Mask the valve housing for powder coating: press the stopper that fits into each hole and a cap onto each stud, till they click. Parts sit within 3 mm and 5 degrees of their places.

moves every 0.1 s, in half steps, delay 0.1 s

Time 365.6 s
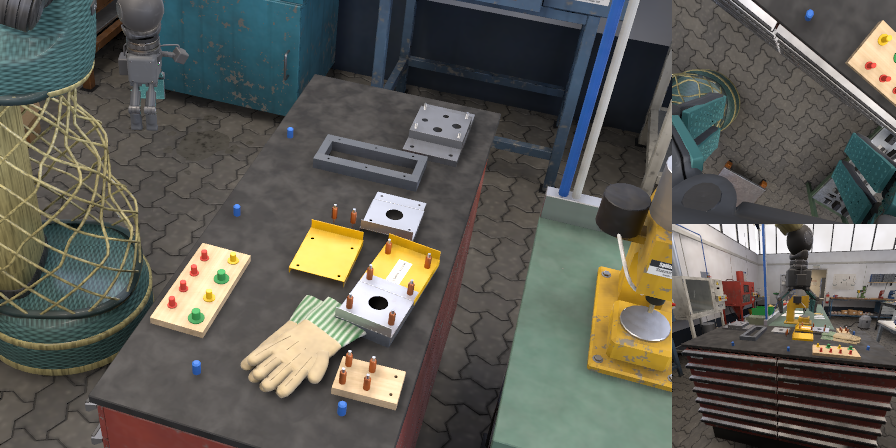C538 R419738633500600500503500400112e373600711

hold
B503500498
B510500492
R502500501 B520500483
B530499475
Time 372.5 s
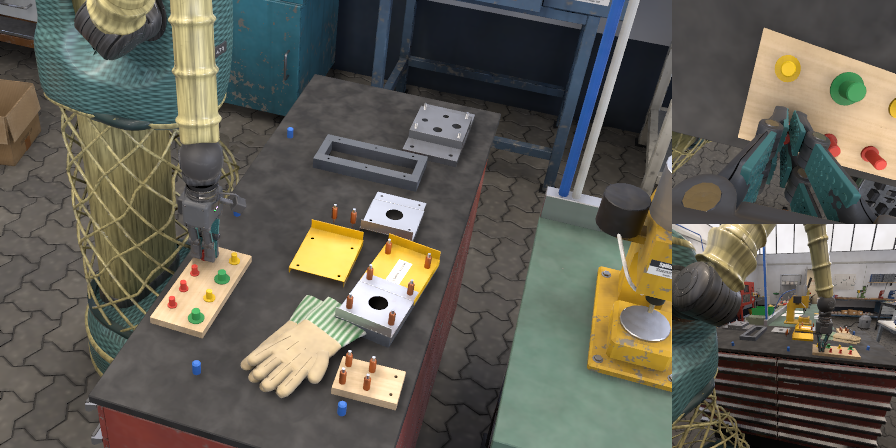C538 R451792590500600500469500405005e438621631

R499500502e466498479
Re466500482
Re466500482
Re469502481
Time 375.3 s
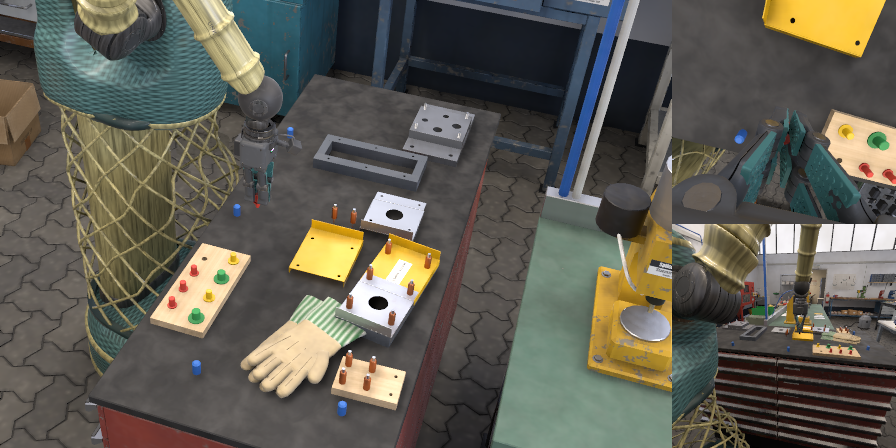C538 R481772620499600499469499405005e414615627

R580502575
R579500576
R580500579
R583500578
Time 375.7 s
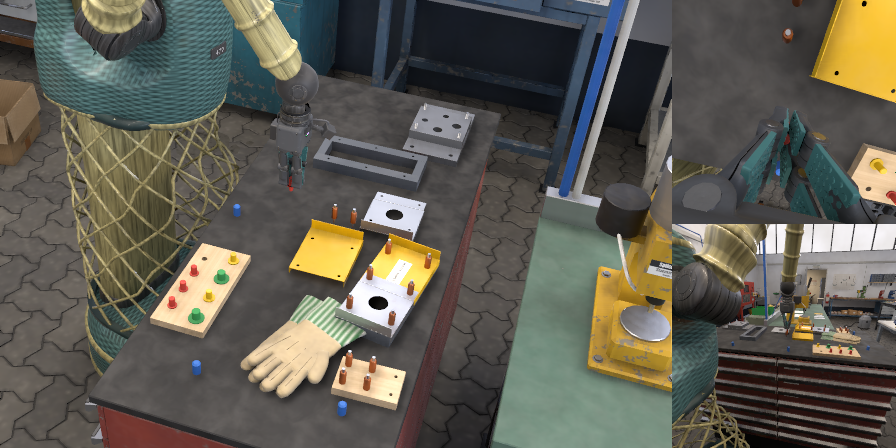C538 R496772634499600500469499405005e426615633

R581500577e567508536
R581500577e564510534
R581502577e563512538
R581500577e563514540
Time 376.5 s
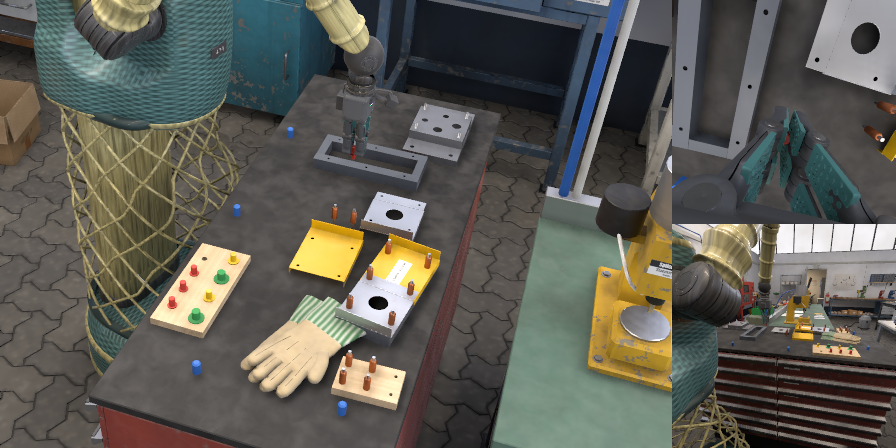C538 R533772670499600500469499405005e459620655

R579500576e555522545
R579500576e553524546
R579500576e553526546
R579500576e553530546
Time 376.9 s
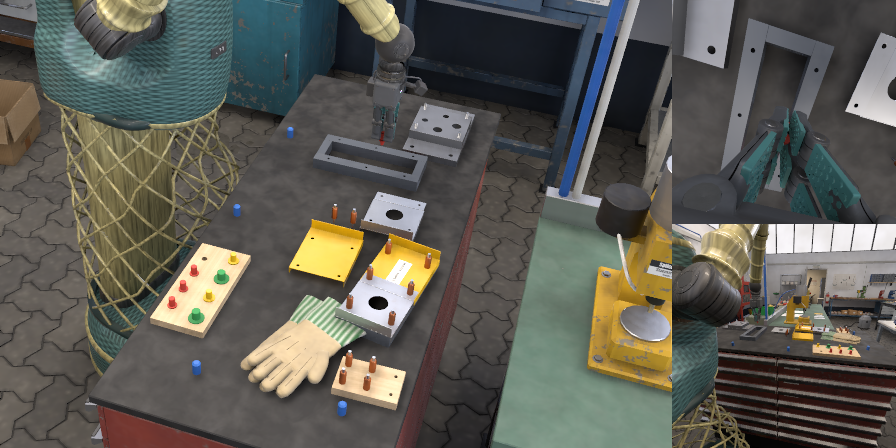C538 R550773686499600500469500405005e471626665

R577502573e550530547
R569506566499500497500e544530541
R557506555e537526533
R537508538e526520523
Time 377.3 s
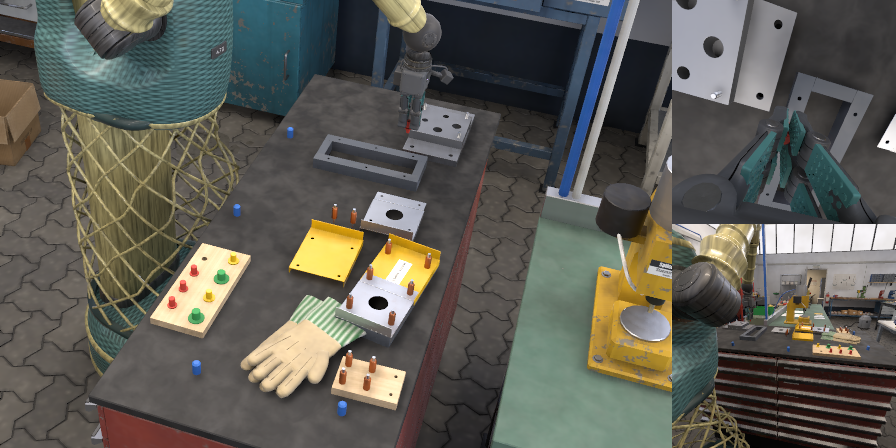C538 R563773699499600500469499405005e479631672

R521508520e516514513
R510506507e506508506
Re502502501
hold
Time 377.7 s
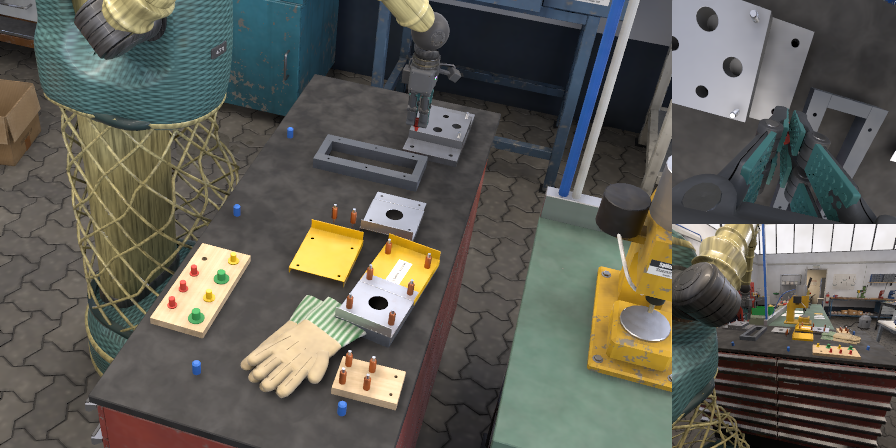C538 R568775703500600500469500405005e483635676

hold
R496514512
R495530522
R497542519
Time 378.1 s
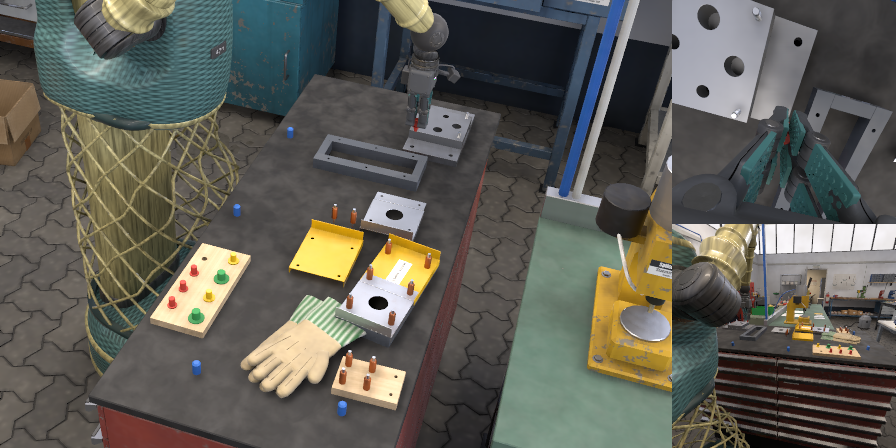C538 R567777705500600500469500405005e484635677

R500544509
R499538502
R498526499
R500512500
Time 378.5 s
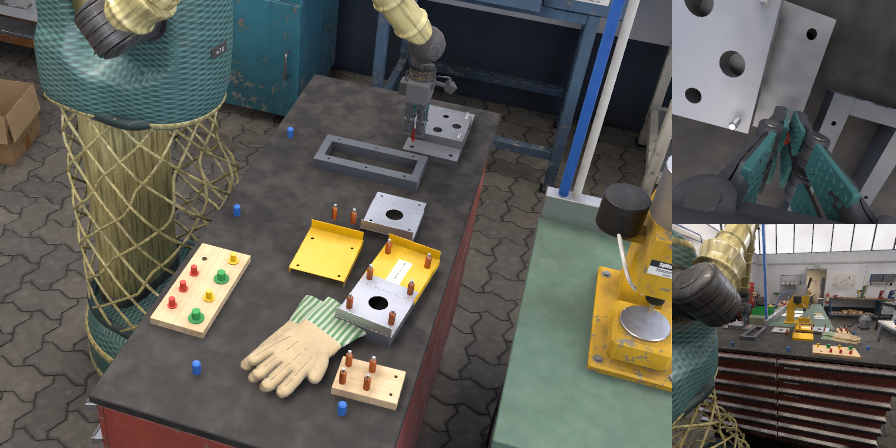C538 R567786707500600500469500405005e489640680

hold
hold
hold
R497504501
R497512501
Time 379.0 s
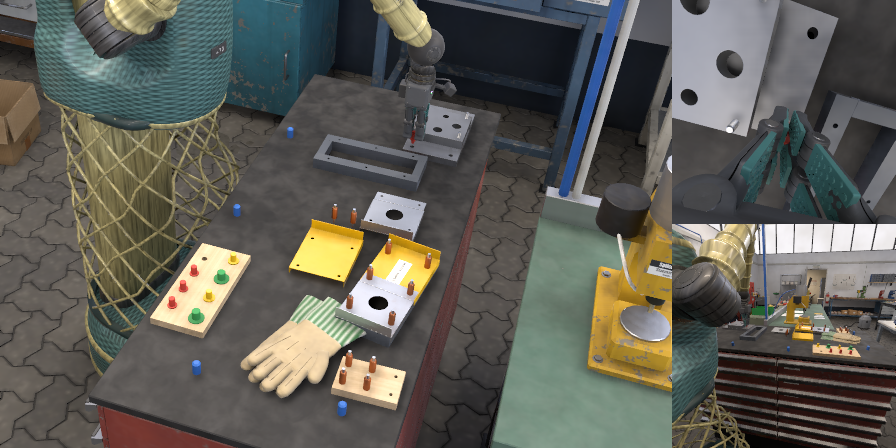C538 R567786707500600500469500405005e489640680

R500518500
R500520500
R500518500
R500514500
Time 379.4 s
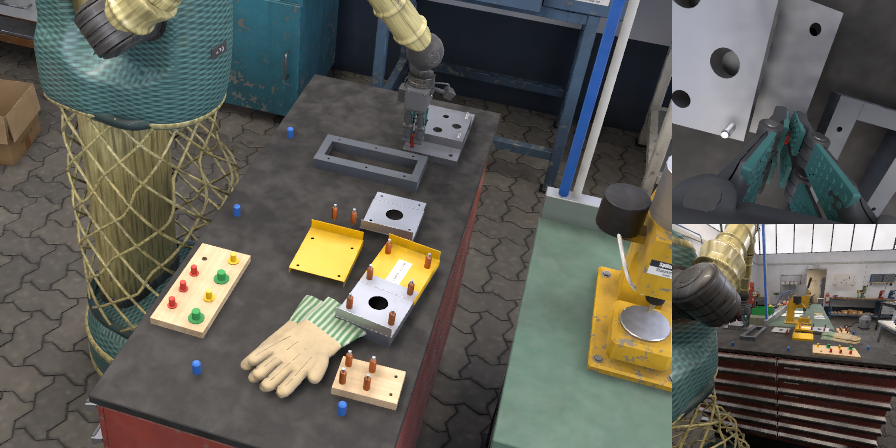C538 R567790707500600500469500405005e491643680

R500508500
hold
hold
hold
R500510500
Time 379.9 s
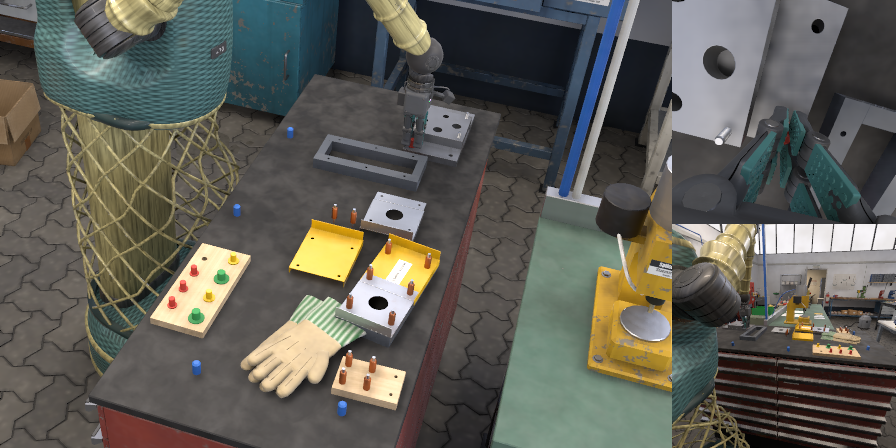C538 R567792707500600500469500405005e491643681

R500520500
R499526502
R499532502
R500534500
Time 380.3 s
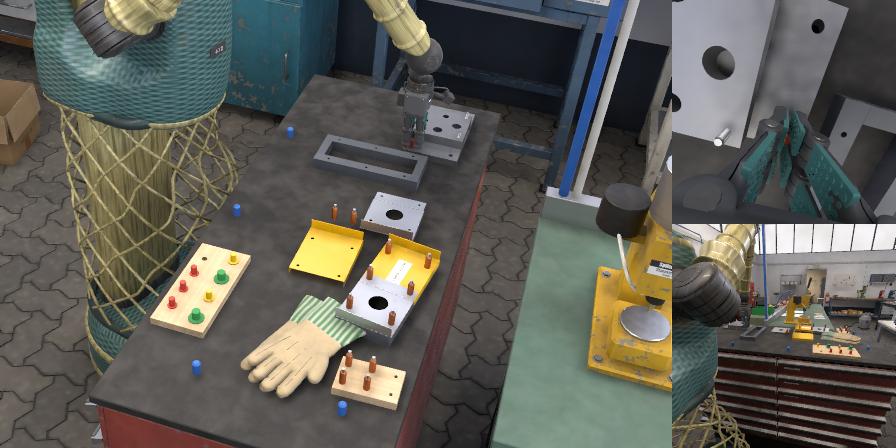C538 R567792707501600500469500405004e492644681

R500530500
R500514500
R499496502
R499494502
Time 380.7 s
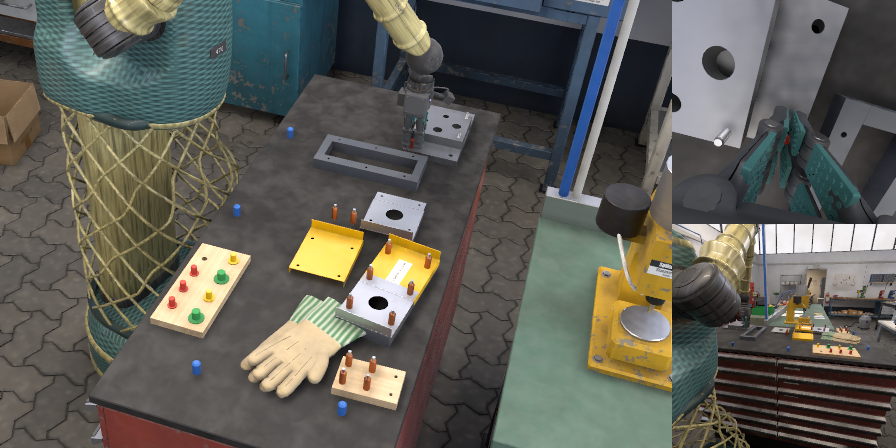C538 R567792707500600500469500405004e491643681

R499492502
hold
hold
R499492502500500500524
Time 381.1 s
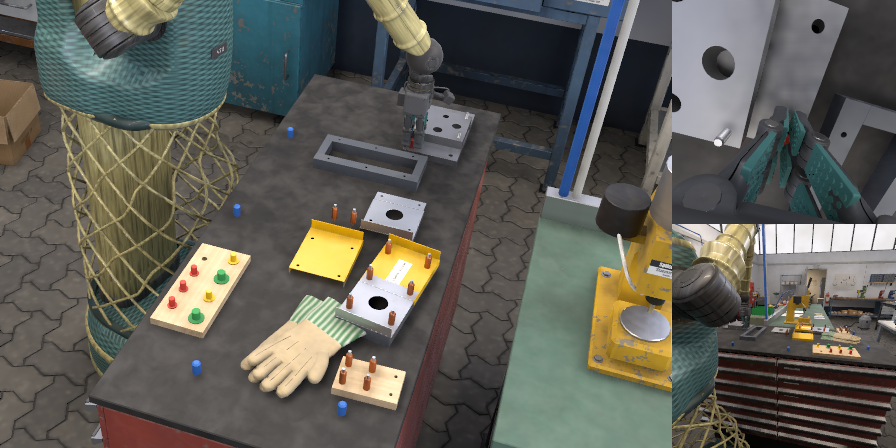C538 R567792707500600500469500405004e491643681

hold
hold
hold
hold
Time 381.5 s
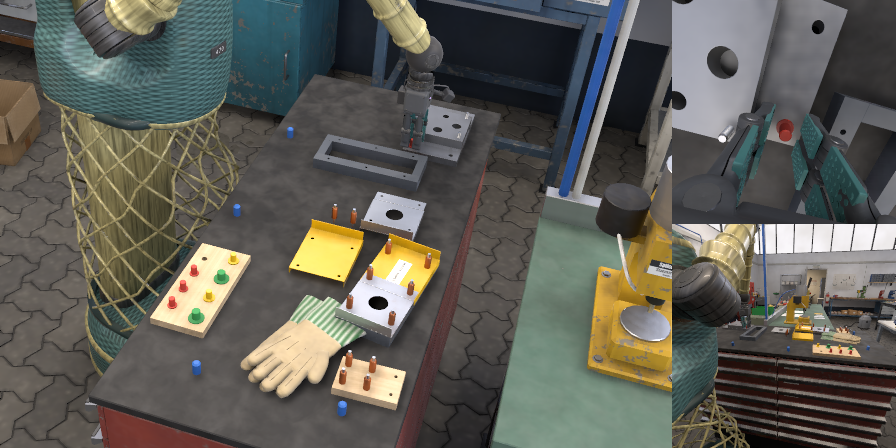C538 R567791707500600500469500405030e491643681

hold
R498484499
R496456498e479476484
R481440481e462460473
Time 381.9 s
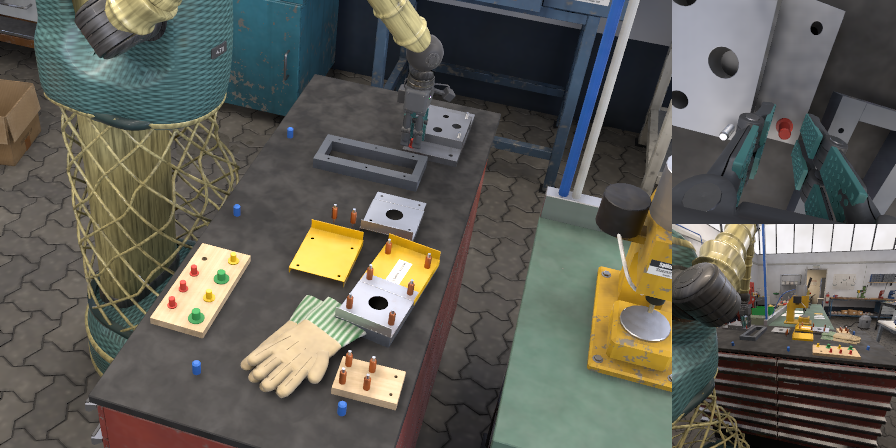C538 R567789707500600500469500405030e490642681

R456442454
R438456433
R428474423
R424490421
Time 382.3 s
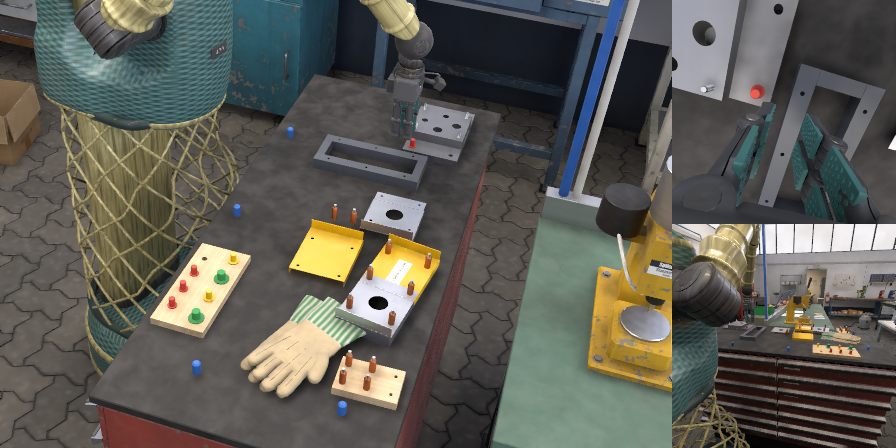C538 R557778696501600500469500405030e480632674

R426496422e450472441
R424500421e450478441
R425500419e449478448
R425500419e449480450
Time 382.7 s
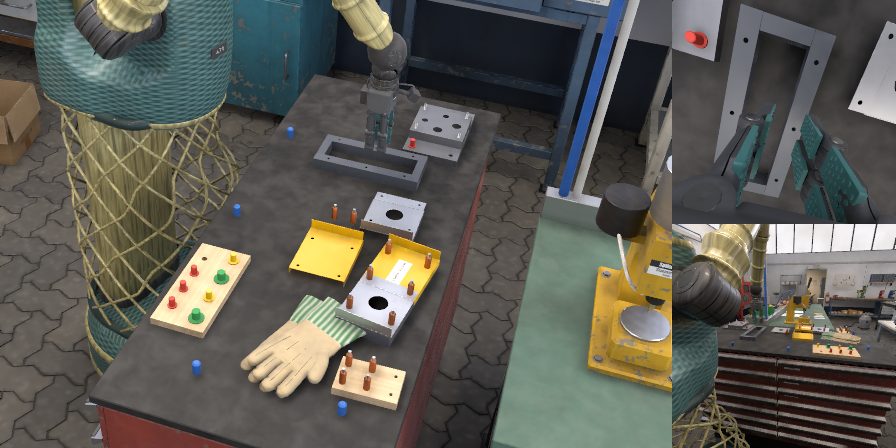C538 R541777679501600500469500405030e468625662

R426500422e448480452
R424502421e447484451
R425500419e444484452
R423498418e443486454
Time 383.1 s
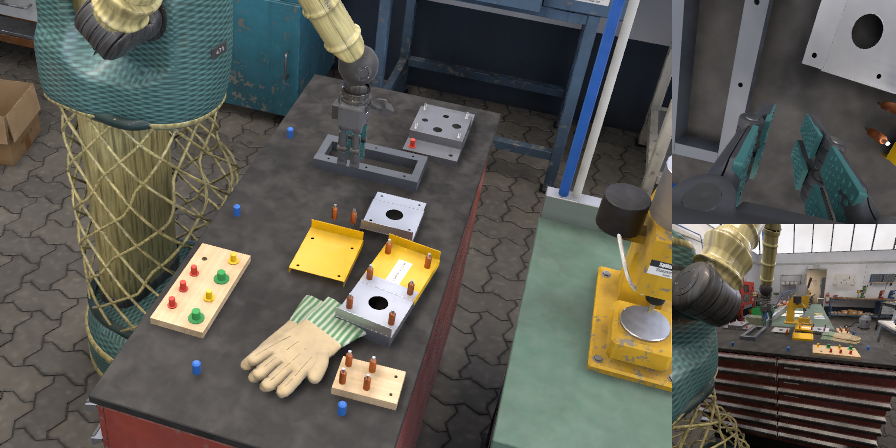C538 R522777659501600500469500405030e453620648

R424500421501502503500e442488456
R426500422e440492455
R424500421499500502500e438492455
R425500419e435492456
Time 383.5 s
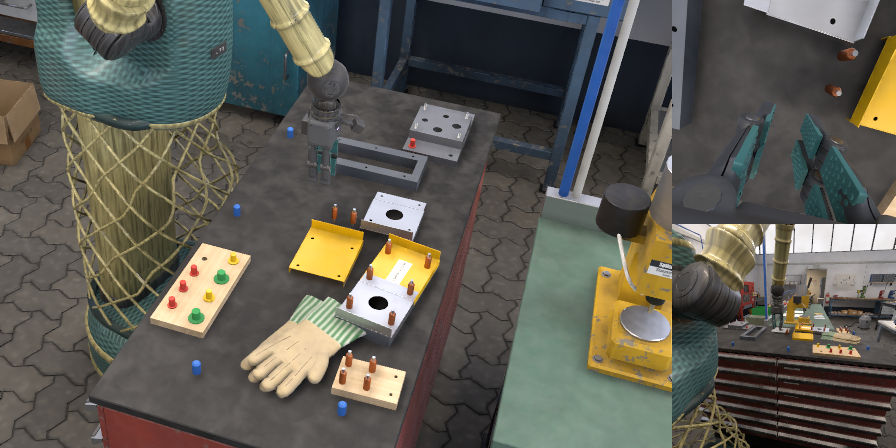C538 R508777644500600501468501405030e443619639

R425500419e433496455
R424500421e431498459
R425500419e429500460
R425500419e428502461
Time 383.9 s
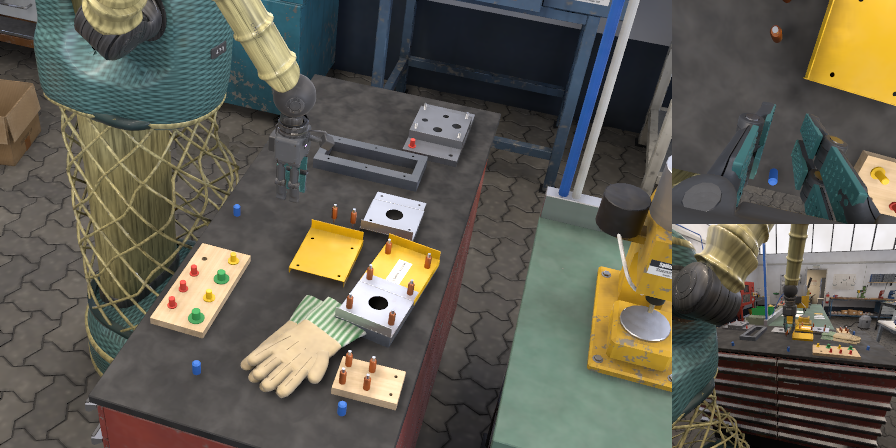C538 R490777624501600501468501405030e424618626

R425500419e425504462
R424498421
R425498419
R427498420
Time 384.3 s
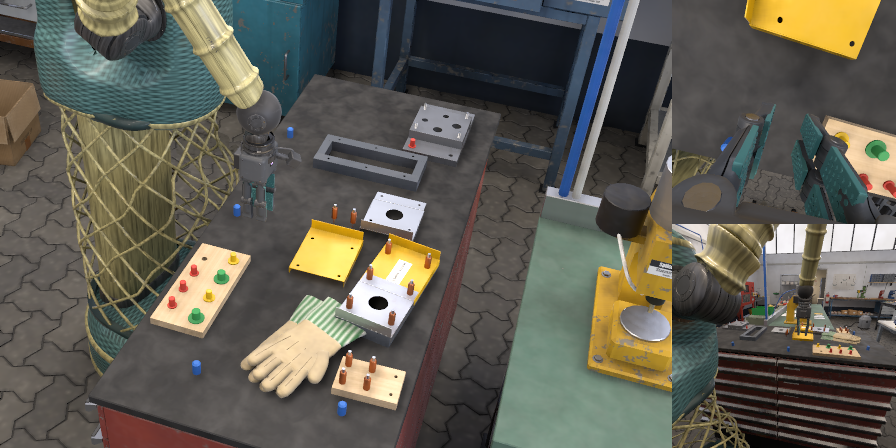C538 R475777609501600501468501405030e410619620

R427500420e421514469
R425502419e418518470
R424506417e426520474
R431512425e440522477
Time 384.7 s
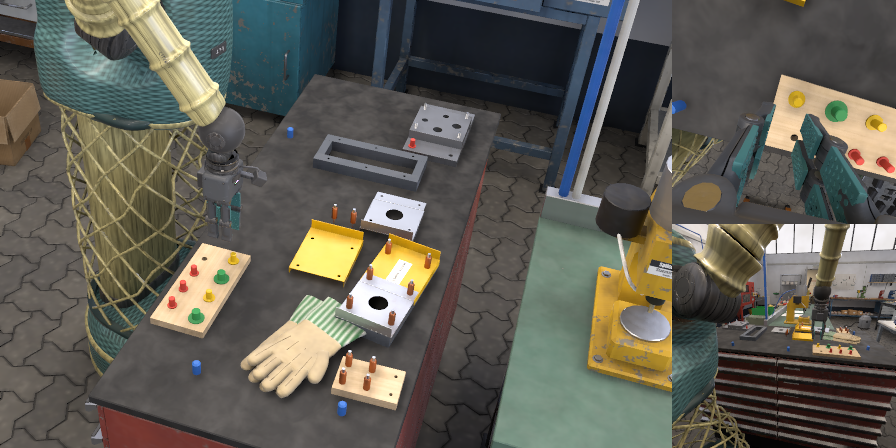C538 R459778592501600501469501405030e392623612

R442520435
R459524453
R478526473
R492518489
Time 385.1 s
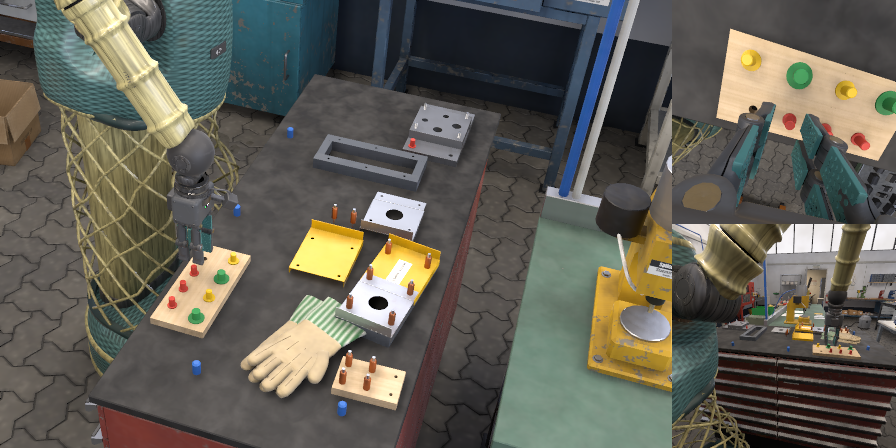C538 R448783579501600501468501405030e381629606

R497508496
R500500500
hold
hold
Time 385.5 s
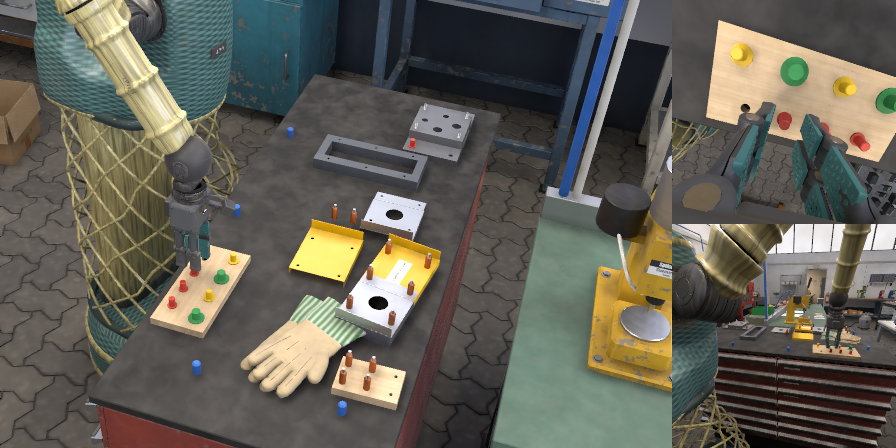C538 R447784578500600500468500405030e382629606

hold
hold
R502498501
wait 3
R500514500
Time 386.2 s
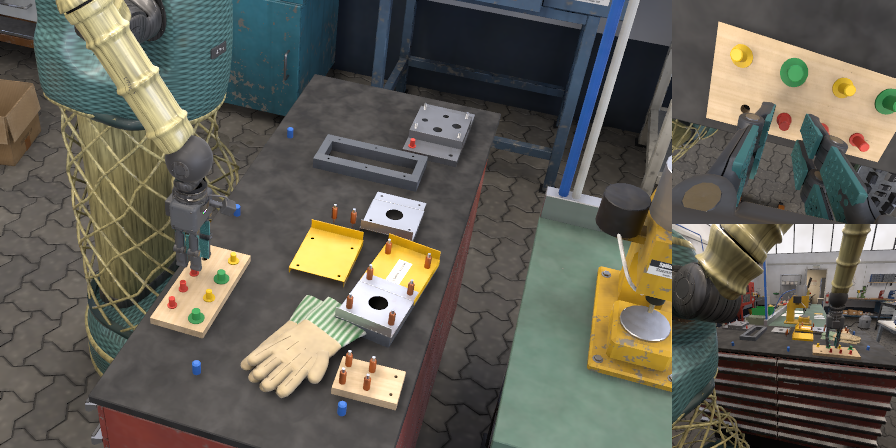C538 R448784578500600500468500405030e382629606

R500530500
R502536501
R502530501
R502516501500500500500
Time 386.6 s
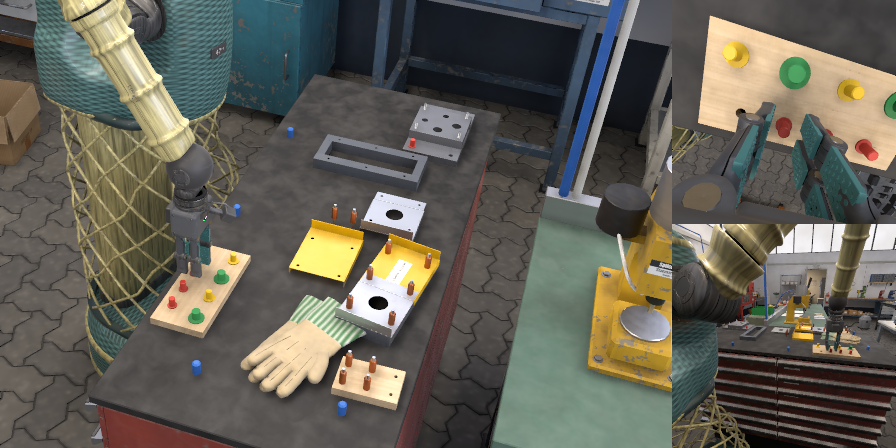C538 R448790578500600500468500405030e388632603

R499504502
hold
hold
R502500501500500500470
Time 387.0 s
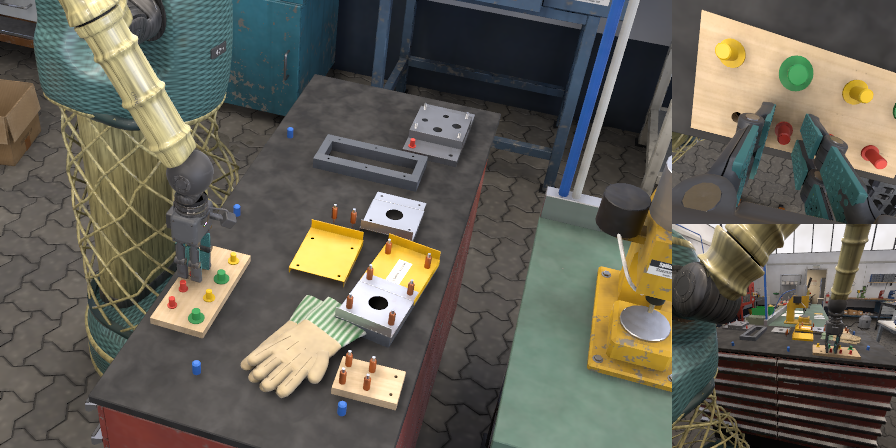C538 R448792578500600500468500405030e388632603

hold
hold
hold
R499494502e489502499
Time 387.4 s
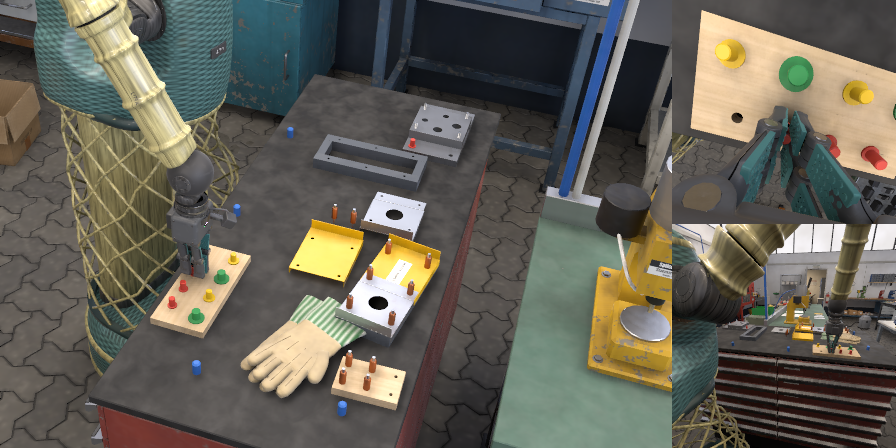C538 R448792578500600500468500405005e388632603

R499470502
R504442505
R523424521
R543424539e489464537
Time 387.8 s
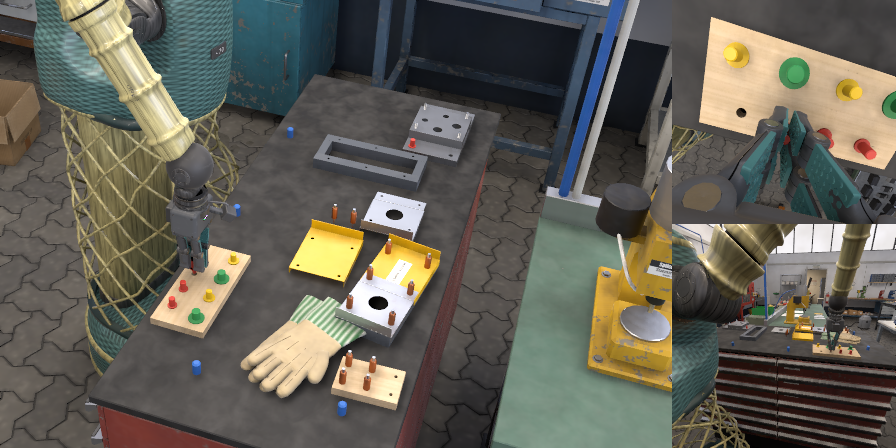C538 R448784579500600500468500405006e383627608

R564442554e520470531
R576466561e548476525
R582484567e567482522
R583492569e573488521
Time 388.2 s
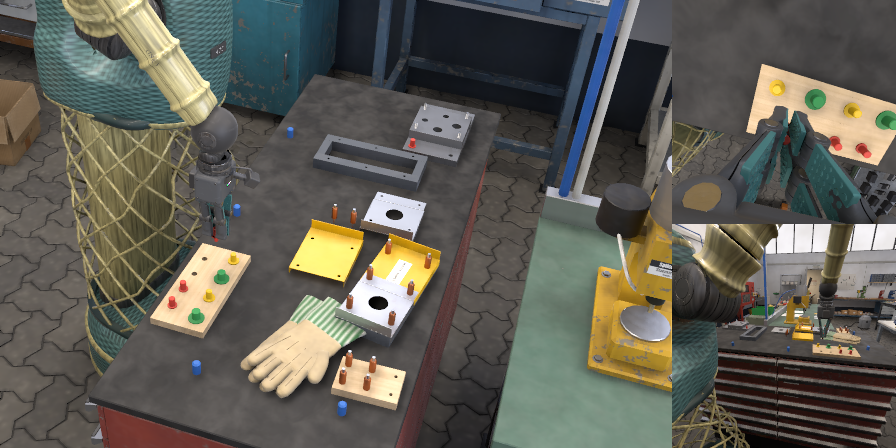C538 R462773590499600500468499405005e392621614

R583496569e576490520
R585498570e577494521
R585500570e579496522
R585502570e578498523
